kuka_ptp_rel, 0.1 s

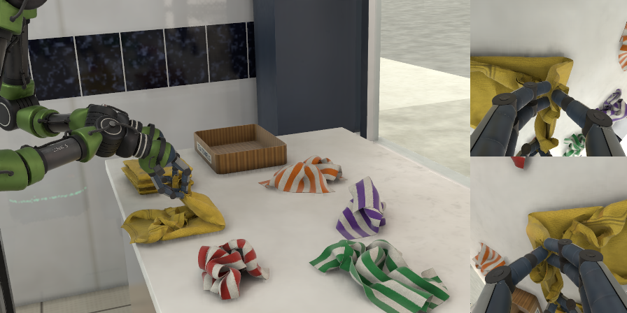R joints -34 -32 124 -49 -41 -117, 392 -104 116, 45 10 -89, -89 8 -44, 0, tips 0 -9 145, 12 3 146, -12 3 146. L joints -52 -22 118 -57 -58 -107, 392 15 116, 45 -9 -89, 89 9 45, 0, tips 0 12 147, 12 -5 147, -12 -4 147. Torso joints 721. Base. Camera 137 -1485 644, 27 91 -30, 95 -30 -5

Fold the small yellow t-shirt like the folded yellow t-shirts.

R: PTP_REL {A1 -1.68, A2 -0.92, A3 -0.25, A4 -2.36, A5 -0.64, A6 2.97}
L: PTP_REL {A1 -1.57, A2 -0.65, A3 -0.32, A4 -1.36, A5 -0.71, A6 2.06}
